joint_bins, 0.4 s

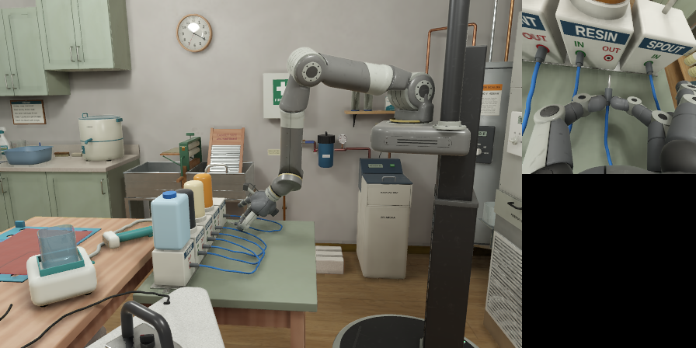R joints -43 73 -20 112 24 -50 116, 635 169 773, 72 6 -69, 25 -95 17, 6, tips 0 -17 158, 30 114 165, 0 12 160, -30 115 165. Torso joints 874. Camera -16 1428 1276, 40 -89 -21, -92 -40 -2

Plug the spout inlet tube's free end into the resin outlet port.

130 131 128 118 126 133 125 0 128 128 128 128 127 128 128 128 128 128 127 129 128
